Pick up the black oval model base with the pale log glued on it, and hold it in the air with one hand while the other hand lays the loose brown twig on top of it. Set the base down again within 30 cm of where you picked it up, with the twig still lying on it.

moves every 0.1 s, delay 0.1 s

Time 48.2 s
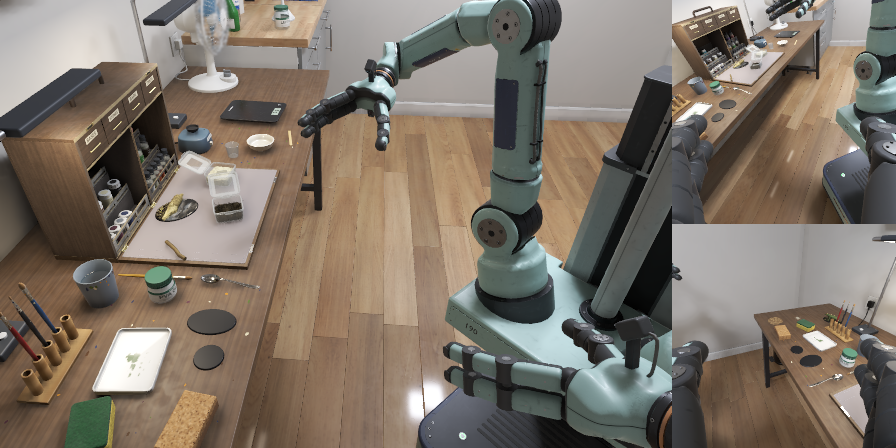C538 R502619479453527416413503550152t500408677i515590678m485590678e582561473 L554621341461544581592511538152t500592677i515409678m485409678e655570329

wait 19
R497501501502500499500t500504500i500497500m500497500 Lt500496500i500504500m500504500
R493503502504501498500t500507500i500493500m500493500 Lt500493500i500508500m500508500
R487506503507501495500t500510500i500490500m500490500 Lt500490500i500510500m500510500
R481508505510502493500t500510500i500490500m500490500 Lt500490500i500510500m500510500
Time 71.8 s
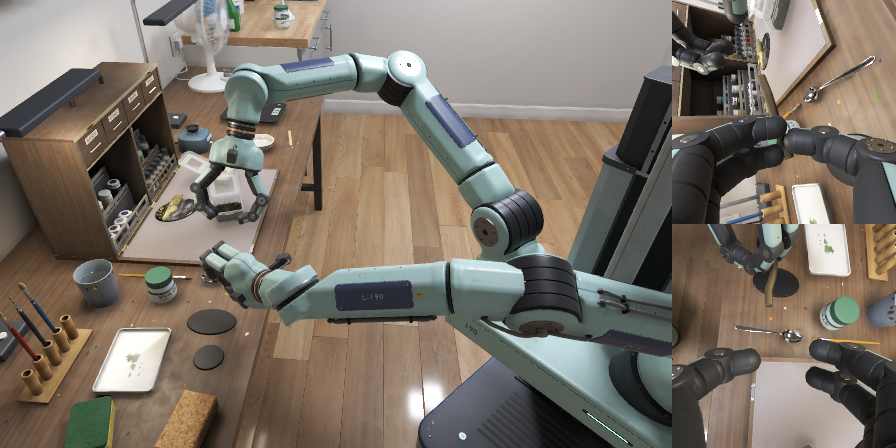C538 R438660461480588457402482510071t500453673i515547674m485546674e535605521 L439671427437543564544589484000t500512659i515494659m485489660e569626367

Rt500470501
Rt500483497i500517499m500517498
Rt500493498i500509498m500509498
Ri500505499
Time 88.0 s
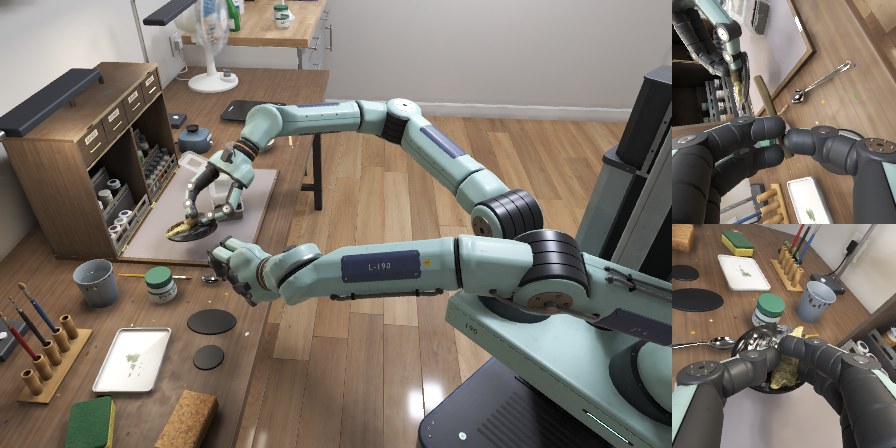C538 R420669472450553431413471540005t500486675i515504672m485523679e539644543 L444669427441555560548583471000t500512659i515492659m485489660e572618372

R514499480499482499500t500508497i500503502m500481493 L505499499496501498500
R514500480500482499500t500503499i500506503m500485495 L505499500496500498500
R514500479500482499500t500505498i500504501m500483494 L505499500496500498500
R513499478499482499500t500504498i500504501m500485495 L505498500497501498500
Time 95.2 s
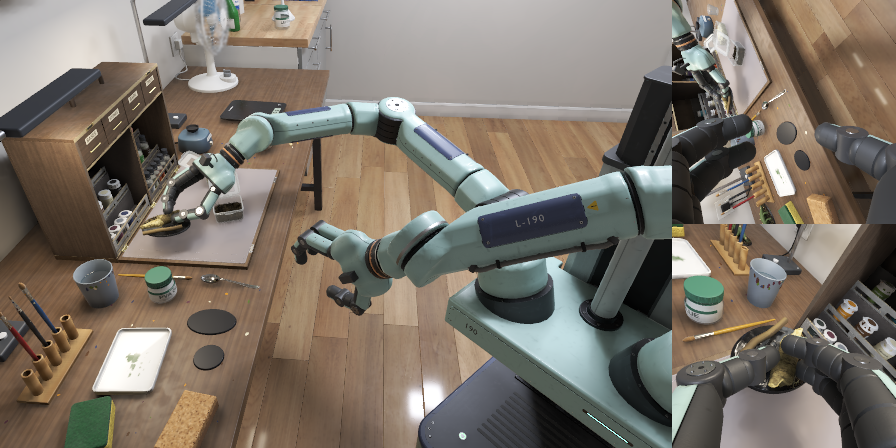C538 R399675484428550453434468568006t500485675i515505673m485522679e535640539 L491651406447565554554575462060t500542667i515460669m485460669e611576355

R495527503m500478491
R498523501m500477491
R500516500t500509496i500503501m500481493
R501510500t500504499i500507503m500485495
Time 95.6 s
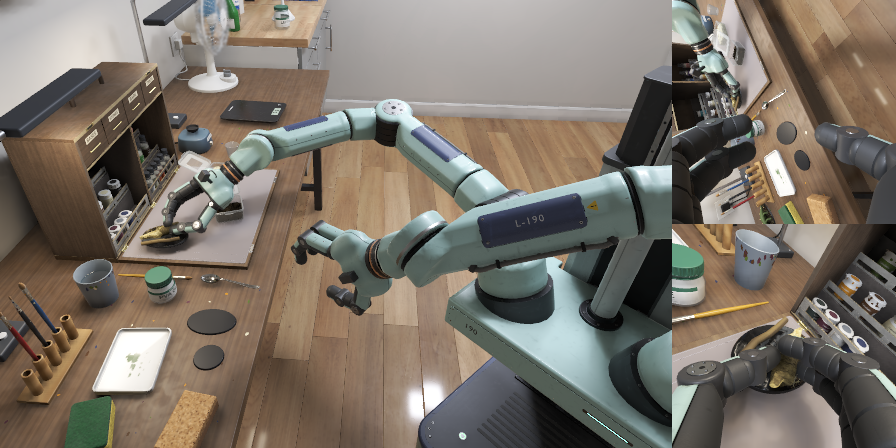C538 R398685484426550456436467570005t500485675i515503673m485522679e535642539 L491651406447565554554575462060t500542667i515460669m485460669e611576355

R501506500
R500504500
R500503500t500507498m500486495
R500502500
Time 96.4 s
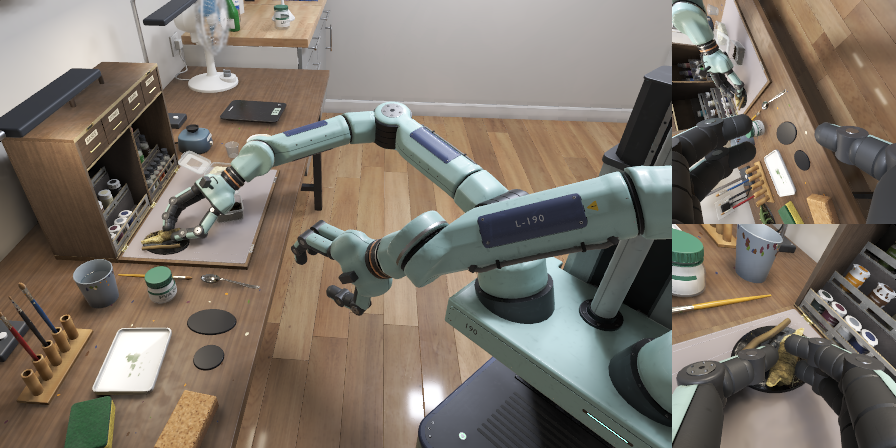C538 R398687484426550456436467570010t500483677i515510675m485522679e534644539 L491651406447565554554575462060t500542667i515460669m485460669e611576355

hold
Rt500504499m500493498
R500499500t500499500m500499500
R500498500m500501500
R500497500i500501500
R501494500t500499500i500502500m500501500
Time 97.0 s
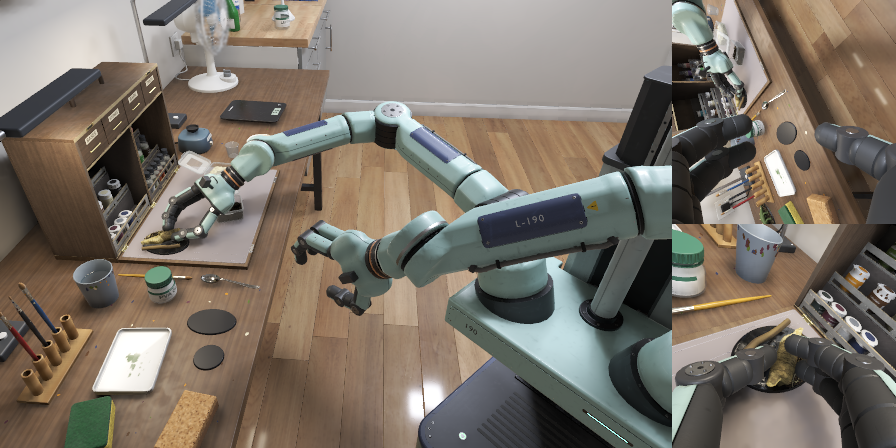C538 R398687484426550456436467570013t500481677i515510676m485523680e534643539 L491651406447565554554575462060t500542667i515460669m485460669e611576355

R502489501i500503500m500501500
R503480501t500495500i500508501m500504499e504492501
R506471501t500499500i500506502m500499499e506486501
R515466502t500496500i500508502m500501499e515478504 L500500500
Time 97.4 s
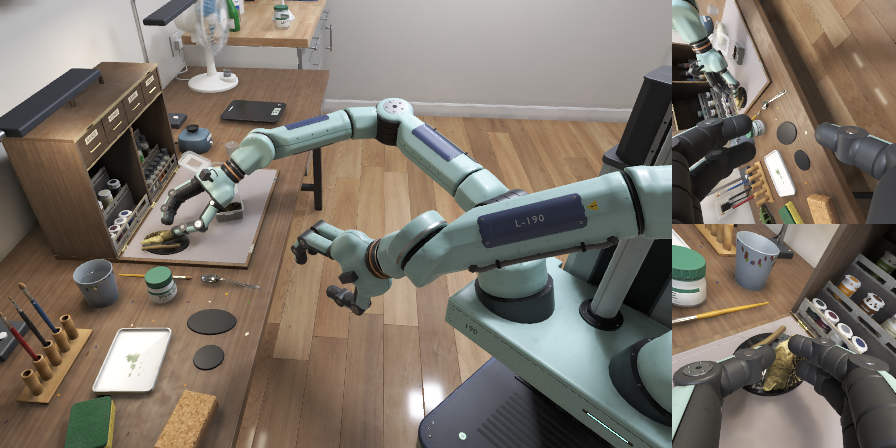C538 R399679485426550456436467570020t500478677i515516676m485525679e536639540 L491651406447565554554575462060t500542667i515460669m485460669e611576355

R525463502t500494499i500509501m500503499e524473507
R532465503t500491500i500512501m500507500e531473509
R535468502t500489500i500513501m500510500e534475509
R535471502t500489500i500513500m500511500e534478508
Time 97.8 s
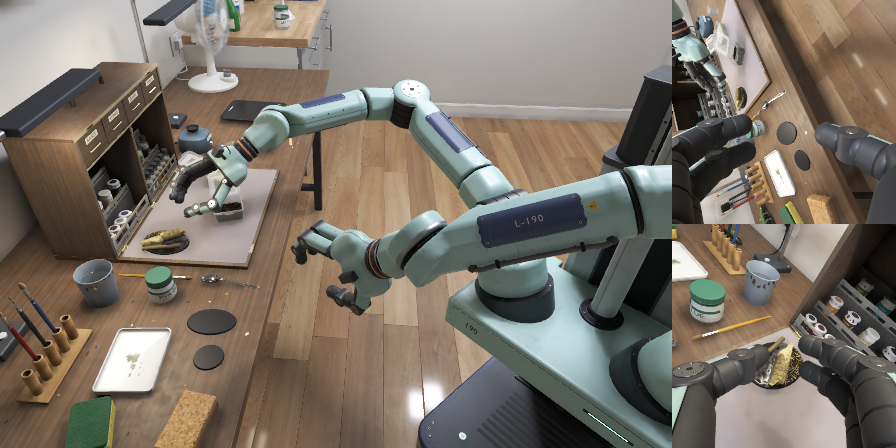C538 R413663486425550456437467570040t500468677i515530678m485532678e548627543 L491651406447565554554575462060t500542667i515460669m485460669e611576355

R533472502t500489500i500512500m500512500e532481506
R528477502t500492500i500509500m500508500e527487505
R522482501i500505500m500504500e521491504
R515488500m500501500e514495503
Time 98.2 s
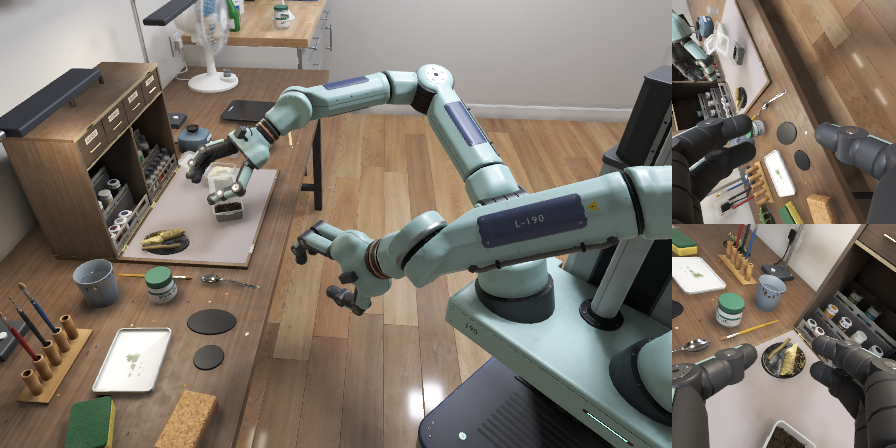C538 R424654487425550456437467570059t500459677i515540678m485541678e560620545 L491650406447565554554575462060t500542667i515460669m485460669e611576355

R509492500
hold
hold
hold
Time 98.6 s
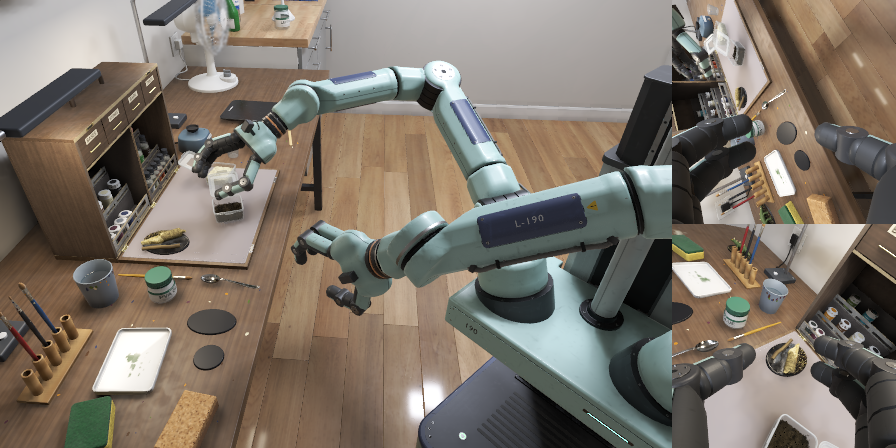C538 R426652487426550456436467570059t500459677i515540678m485541678e562619545 L491651406447565554554575462060t500542667i515460669m485460669e611576355

hold
hold
hold
hold
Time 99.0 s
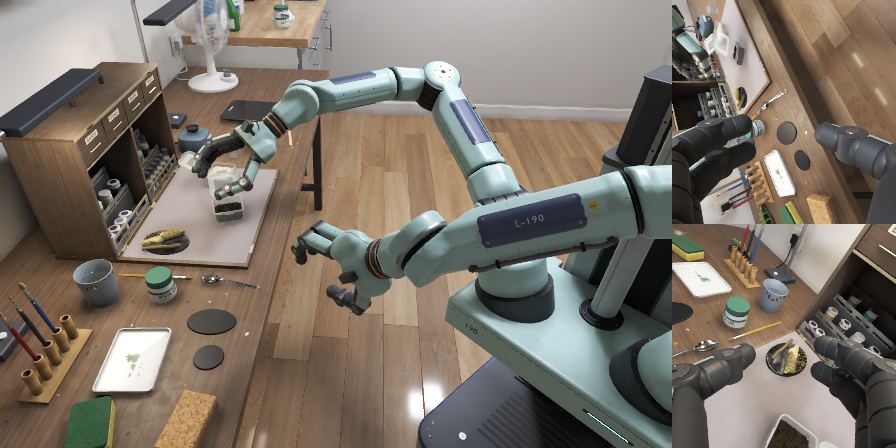C538 R426652487426550456436467570059t500459677i515540678m485541678e562619545 L491651406447565554554575462060t500542667i515460669m485460669e611576355

hold
hold
hold
hold
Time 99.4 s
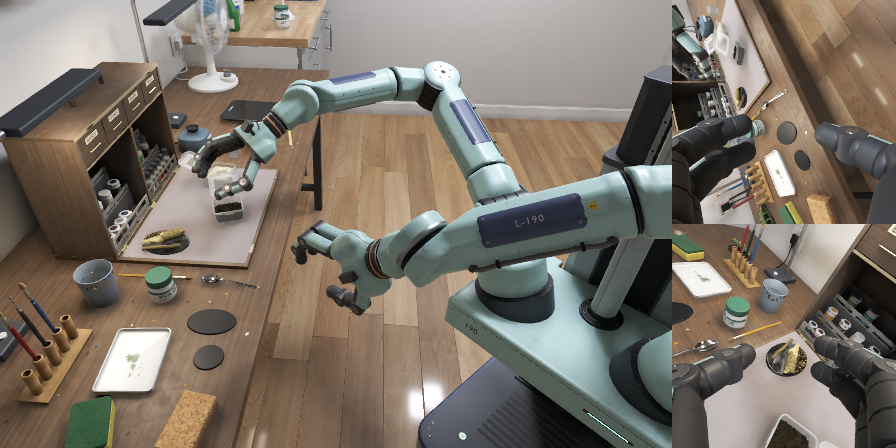C538 R426652487426550456436467570059t500459677i515540678m485541678e562619545 L491651406447565554554575462060t500542667i515460669m485460669e611576355

done
